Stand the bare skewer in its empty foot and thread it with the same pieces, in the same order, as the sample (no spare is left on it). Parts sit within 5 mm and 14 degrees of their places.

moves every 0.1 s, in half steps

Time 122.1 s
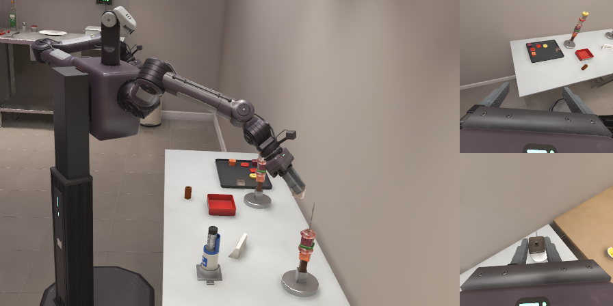C522 R570654580568568474464500407033e451585612 L415645828573567485479500402110e299612799

hold
hold
R510498495
R523498489
R531500485
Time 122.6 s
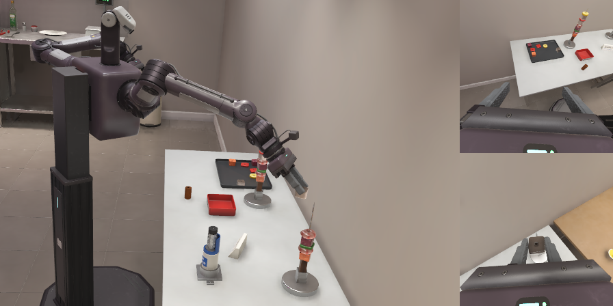C522 R572653579568568474464500407033e454586612 L415645828573567485479500402110e299612800

R535500486
R533500488
R525500489
R514498493
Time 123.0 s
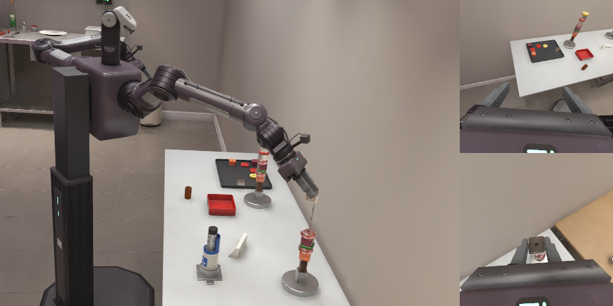C522 R581654576568569474464500407033e462589613 L415645828573567485479500402110e299612799

R506500496
R502504498
R498508500
R496512500
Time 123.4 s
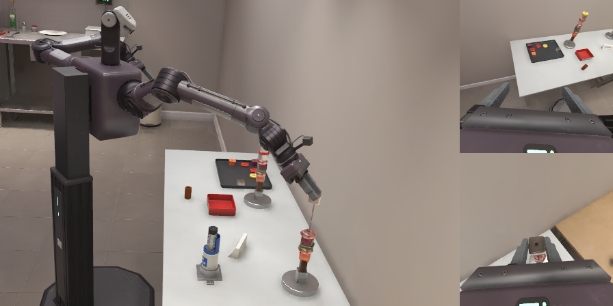C522 R582655575568569474464500407033e463591613 L415645828573567485479500402110e299612799

R496512502
hold
R498500500
hold
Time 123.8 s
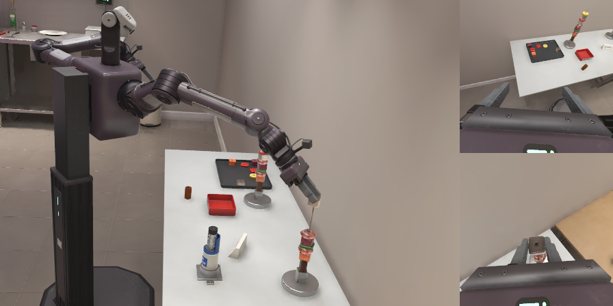C522 R582658575568568474464500407033e463592613 L415645828573567485479500402110e299612799

hold
R496516500
R496538500
R498564502
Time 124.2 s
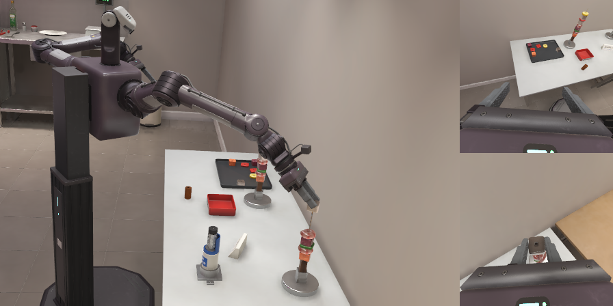C522 R582664575568568474464500407033e464593612 L415645828573567485479500402110e299612799

R498580500
R496576500
R496558500
R496534502
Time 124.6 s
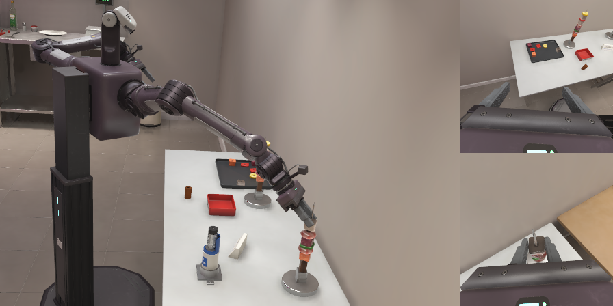C522 R582680575568569474464500407033e468599611 L415645828573567485479500402110e299612799

R496516502
R496502500
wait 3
R496498500500500500522
hold
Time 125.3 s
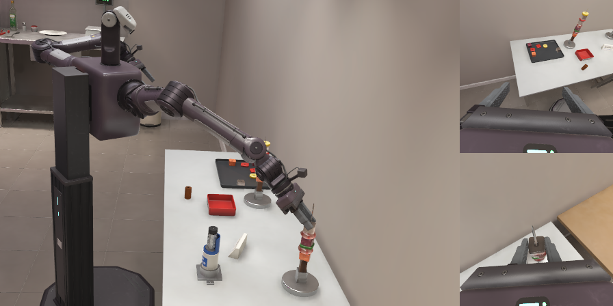C522 R582681575568568474464500407033e468601611 L415645828573567485479500402110e299612799

hold
hold
hold
hold
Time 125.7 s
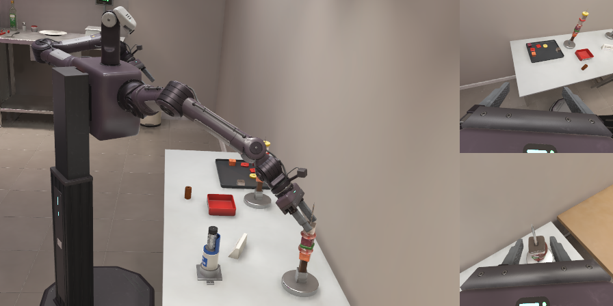C522 R582681575568568474464500407055e468600611 L415645828573567485479500402110e299612799

hold
hold
R490494504
R473490511
R451482522502500502500
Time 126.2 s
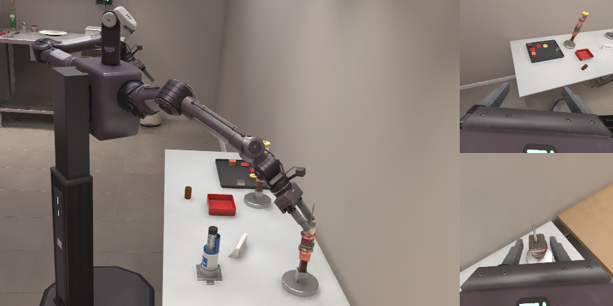C522 R581680576568568474464500407055e466598611 L415645828573567485479500402110e299612799

R430474535506498502500e440454493
R421480554512494507500e434456493
R424494578523490511500
R433504595529488515500
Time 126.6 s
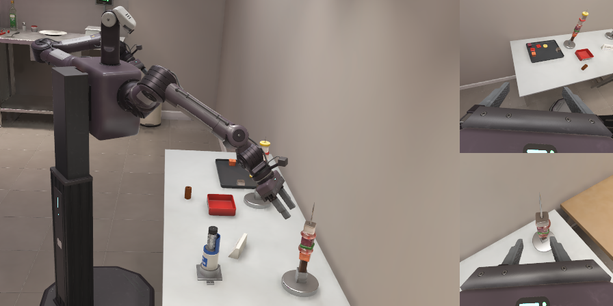C522 R564677588566574484468508406055e453589610 L415645828573567485480500402110e299612799

R441508603531486516500
R445510605529484513500
R447512605527486511500
R449512608527486511500
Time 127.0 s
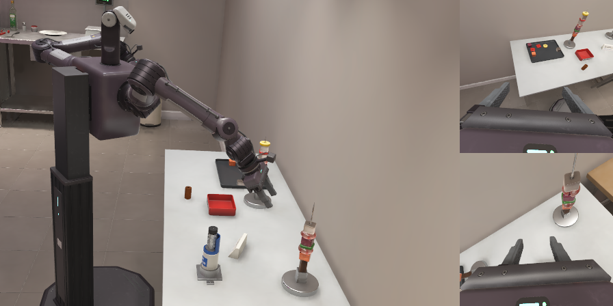C522 R552679611558581507476525406055e445585610 L415645828573567485479500402110e299612800

R453510608525486511500
R457510606524486509500
R459512608522488507500
R461512608522488505500
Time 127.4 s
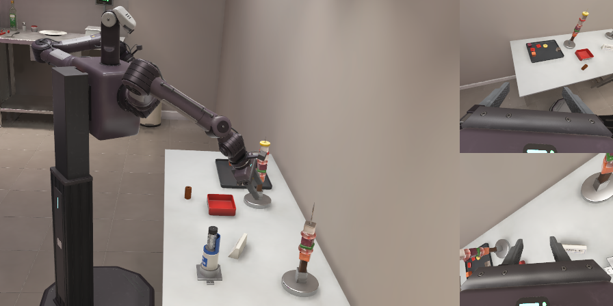C522 R543682634551582527482540410055e442586609 L415645828573567485479500402110e299612800

R465512608520488503500e496520490
R467512606518490503500e504522490
R469512607516490501500e512520491
R473512609514490501500e524520493
